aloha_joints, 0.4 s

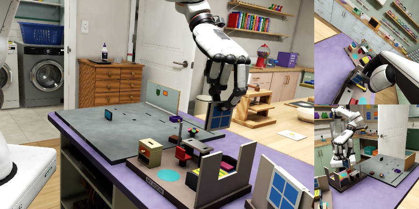R joints -23 11 93 -64 85 63, 631 103 219, 1 -2 -100, 60 -80 2, 9, tips 21 53 176, 33 83 177, 9 83 177, -15 60 80, -31 59 72. Torso joints 403. Base. Camera 459 -566 378, 1 97 -26, 100 1 10
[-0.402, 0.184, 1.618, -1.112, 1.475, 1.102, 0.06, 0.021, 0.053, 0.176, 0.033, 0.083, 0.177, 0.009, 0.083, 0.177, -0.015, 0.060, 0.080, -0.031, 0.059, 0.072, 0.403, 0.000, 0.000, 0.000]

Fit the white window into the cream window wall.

[-0.221, 0.113, 1.653, -1.051, 1.348, 0.958, 0.00, 0.023, 0.070, 0.170, 0.032, 0.075, 0.175, 0.008, 0.075, 0.174, -0.014, 0.060, 0.080, -0.030, 0.059, 0.073, 0.403, 0.000, 0.000, 0.000]
